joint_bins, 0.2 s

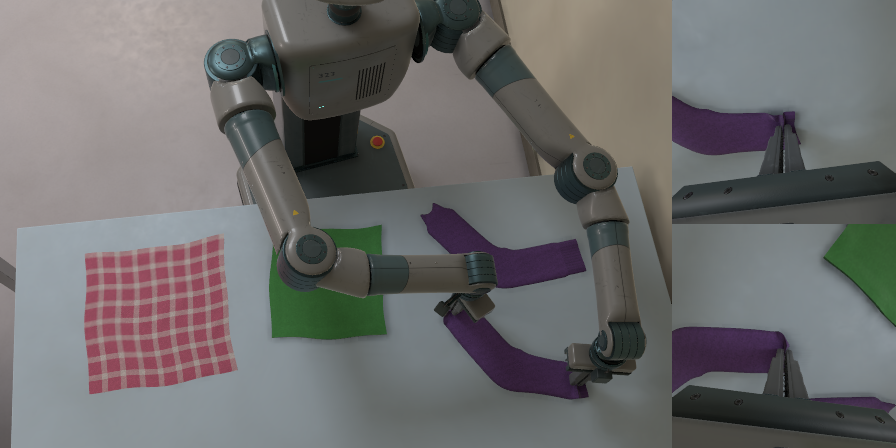R joints 92 0 -102 78 -87 78 -28, 611 116 814, 3 1 -100, -96 -28 -4, 3. L joints 84 25 -83 42 83 -80 -4, 840 321 816, 14 -5 -99, 35 94 0, 4. Torso joints 611. Base. Camera 889 -307 2430, -32 13 -94, 29 96 3

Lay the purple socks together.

134 128 132 129 132 133 128 12 133 131 129 135 128 122 132 5 128 128 128 128
